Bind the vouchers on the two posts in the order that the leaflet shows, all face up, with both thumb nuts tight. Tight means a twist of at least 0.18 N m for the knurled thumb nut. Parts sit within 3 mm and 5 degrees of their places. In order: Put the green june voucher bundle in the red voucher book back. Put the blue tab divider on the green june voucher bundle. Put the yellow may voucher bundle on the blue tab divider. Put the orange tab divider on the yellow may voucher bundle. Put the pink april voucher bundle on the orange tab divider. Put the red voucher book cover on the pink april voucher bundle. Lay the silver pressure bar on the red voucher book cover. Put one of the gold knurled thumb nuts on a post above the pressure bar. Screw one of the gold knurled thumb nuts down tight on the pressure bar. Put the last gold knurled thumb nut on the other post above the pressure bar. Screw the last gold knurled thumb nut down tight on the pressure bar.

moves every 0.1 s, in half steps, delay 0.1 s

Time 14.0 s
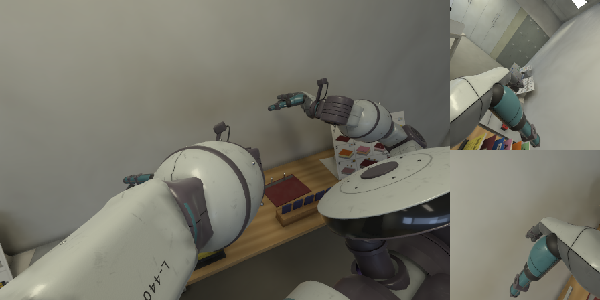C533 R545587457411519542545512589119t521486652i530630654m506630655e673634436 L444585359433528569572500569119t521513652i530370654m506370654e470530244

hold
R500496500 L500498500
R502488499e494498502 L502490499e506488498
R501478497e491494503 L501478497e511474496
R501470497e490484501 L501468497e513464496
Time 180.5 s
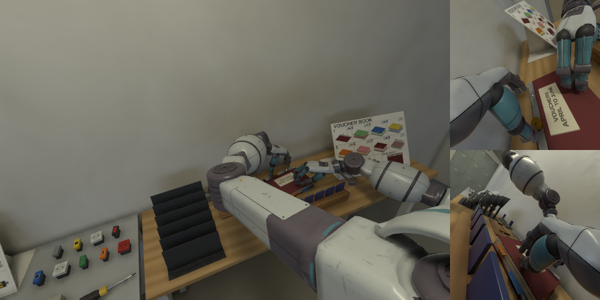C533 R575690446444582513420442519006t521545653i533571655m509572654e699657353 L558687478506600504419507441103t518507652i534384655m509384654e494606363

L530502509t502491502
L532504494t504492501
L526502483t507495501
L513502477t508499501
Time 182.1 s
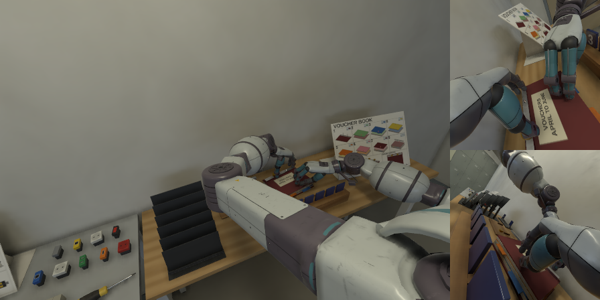C533 R575690446444582513421442519005t521546653i533571655m509572654e699657353 L561687472506600504420507441097t526501653i534384655m509384654e487604359

L484502528t491501499
L496502533t492497500
Rt499485503 L511500532t494495500
L520500527t497493501
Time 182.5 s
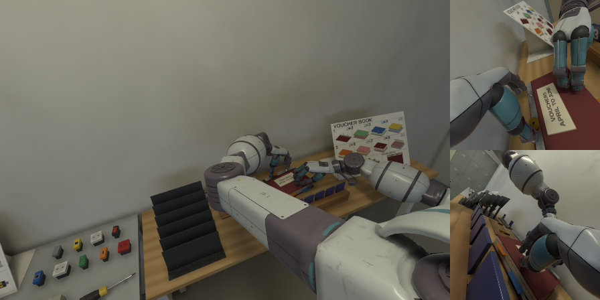C533 R575690446444582513420442519006t521546653i533571655m509572654e699657353 L558687477506600504419507441103t518507652i534384655m509384654e492605362

L529500518t501493501
L530502507t504493501
L530502494t505495501
L524502484t506497501
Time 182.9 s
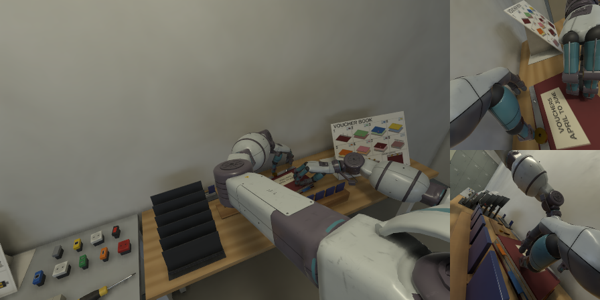C533 R575690447444582513421442519006t522546653i533571655m509572654e699657353 L563687480506600504419507442095t515499652i534384655m509384654e496606364

L515502476t507500501e479490492
L503502472t508502501e471488489
L490500476t505503500
Rt499484503 L480504479t503505500
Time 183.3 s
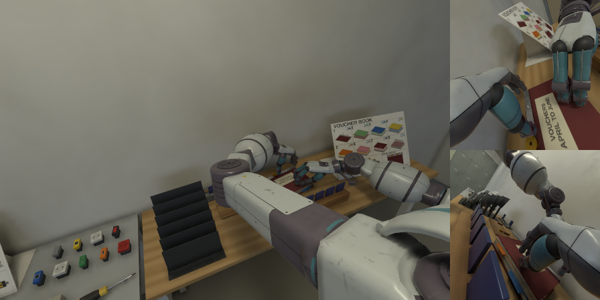C533 R575690446444582513421442519005t522546653i533571655m509572654e699657353 L566686474506600504419507442090t522494654i534384655m509384654e491604362

L472504486t501508499
L469504496t498508499
L470502510t496508499
L473502521t494506499
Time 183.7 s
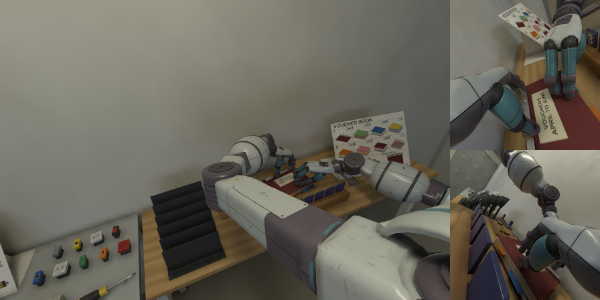C533 R575690446444582513421442519006t521546653i533571655m509572654e699657353 L561687472506600504419507441095t528499654i534384655m509384654e487604359

Rt499484503 L484502528t491503499
L496502533t491499499
L509502533t492496500
L520500529t494493500
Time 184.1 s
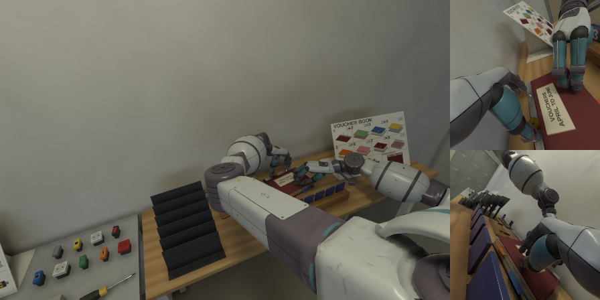C533 R575690446444582513420442519006t521545653i533571655m509572654e699657353 L558687476506600504419507441104t523508652i534384655m509384654e490605361

L529502518t498493501
L532502508t502492501e516494511
L532502496t504494501
L527500485t506495501
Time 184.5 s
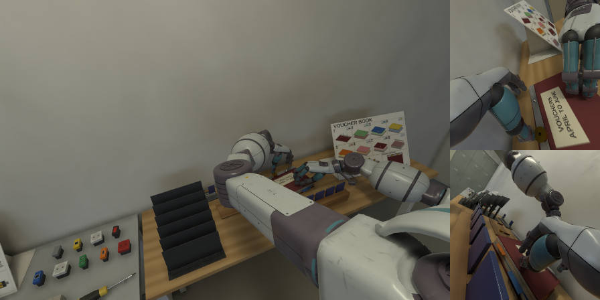C533 R575690447444582513421442519006t522545653i533571655m509572654e699657353 L563687480506600504419507442096t514501652i534384655m509384654e496605364

L513502477t508498501
L503502472t508501501
L491502473t505502501
L482504478t503505500
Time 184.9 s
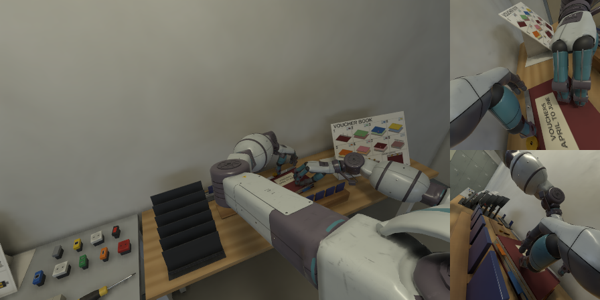C533 R575690446444582513421442519006t522545653i533571655m509572654e699657353 L566687474506600504419507442089t521494654i534384655m509384654e491604362

L473504488t502508500
L468504498t499508499
L468502511t496509499e495498497
Rt498485503 L473502520t493508499
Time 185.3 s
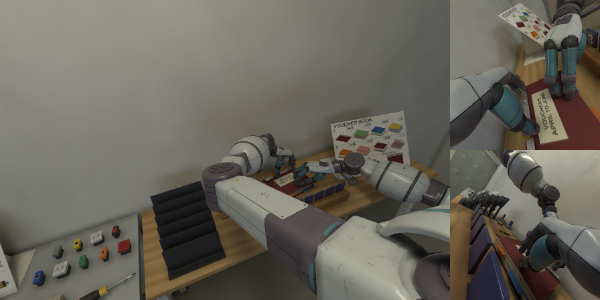C533 R575690446444582513421442519006t521545653i533571655m509572654e699657353 L561687472506600504419507441093t529498654i534384655m509384654e487604359

L482500529t490505499
L495502535t490499499
L509502533t492496500
L518502528t495493500
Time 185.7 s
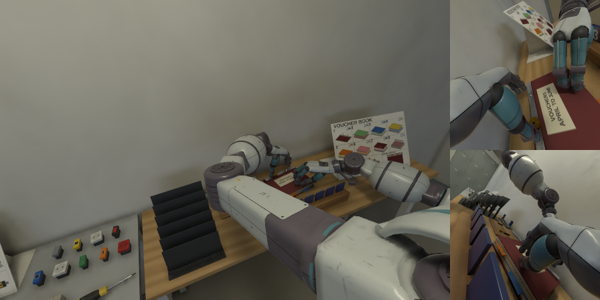C533 R575690446444582513420442519006t521545653i533571655m509572654e699657353 L558687477506600504420507441104t520508652i534384655m509384654e492605362

L516502518t499492501
Lt502493501
Lt504494501
Lt504496501
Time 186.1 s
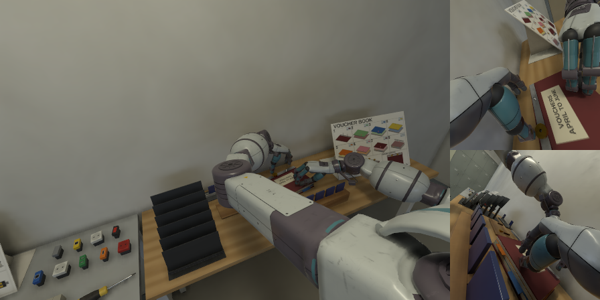C533 R575690446444582513421442519006t522545653i533571655m509572654e699657353 L560687480506600504419507442096t516500653i534384655m509384654e495606364

Lt505498501
Lt505499501
Rt499485502 L507502502t506500500
L520502504t506500500
L529504499
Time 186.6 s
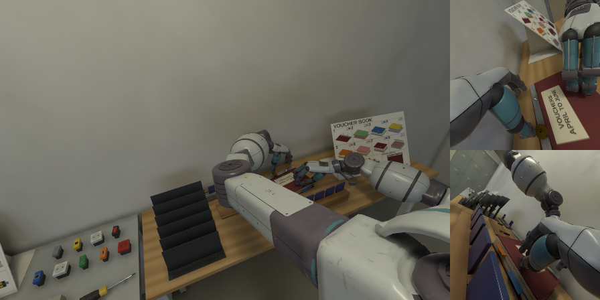C533 R575690446444582513420442519006t521545653i533571655m509572654e699657353 L561687480506600504419507442094t518498653i534384655m509384654e496606364

L528504489t507501501
L520504479t508502501e484490495
Rt498485503 L508502472
L494500475t502502500
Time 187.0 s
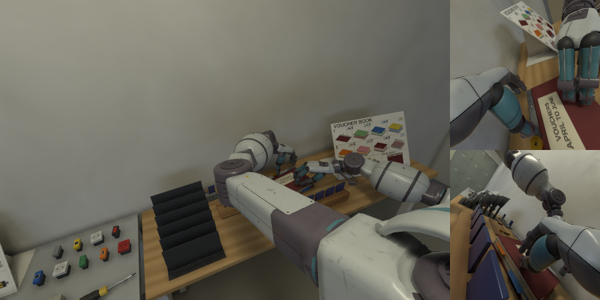C533 R575690447444582513421442519006t522546652i533571655m509572654e699657353 L566687477506600504419507442094t525498654i534384655m509384654e493604363

L485504475t500504499
L477504482t498504499
L472502492t496504499
L470502504t495504499
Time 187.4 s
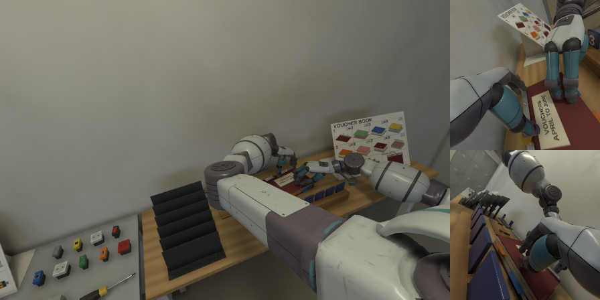C533 R575690446444582513421442519006t522545652i533571655m509572654e699657353 L563687472506600504419507441095t527499654i534384655m509384654e487604360

Rt498486503 L472502516t494503499
L477502527t491503499
L486502534t489501499
L501504535t488496500
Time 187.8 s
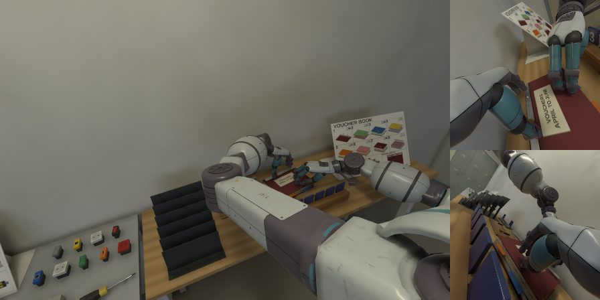C533 R575690446444582513421442519006t521545653i533571655m509572654e699657353 L558687474506600504420507441101t529505652i534384655m509384654e488605360

Rt499487503 L513504534t487493500
Rt500487503 L525504525t491492501e532498521
L532504515t497493501
L532500502t502494501
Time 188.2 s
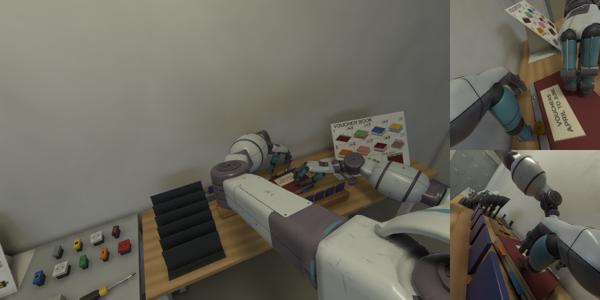C533 R575690447444582513420442519005t522546653i533571655m509572654e699657353 L561687480506600504419507441097t514502652i534384655m509384654e496605364

L526500489t503496501
L515502480t506499501
L506504475t507502501
L498504473t507504500
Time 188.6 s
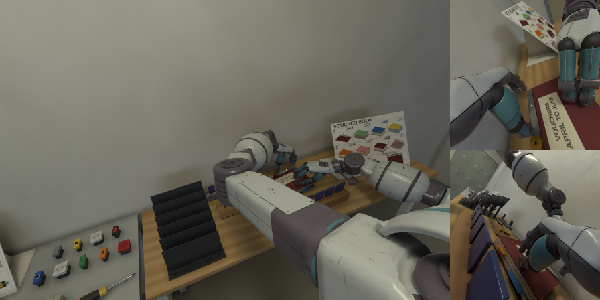C533 R575690447444582513421442519005t522546653i533571655m509572654e699657353 L566687477506600504419507442090t517495654i534384655m509384654e493604363

L485502475t505506499
L475504481t504508499
L467504490t504513499
L464506499t503518499e487496494
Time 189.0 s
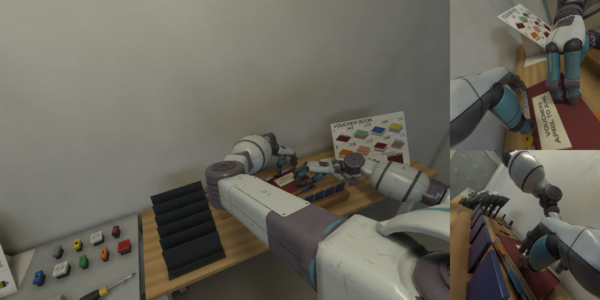C533 R575690447444582513421442519005t522546653i533571655m509572654e699657353 L564686473506600505419508442082t523486654i534384655m509384654e488604360

L463506510t499522498
Rt498484504 L467506521t494525497
L474508530t489528496
L481508532t487530495
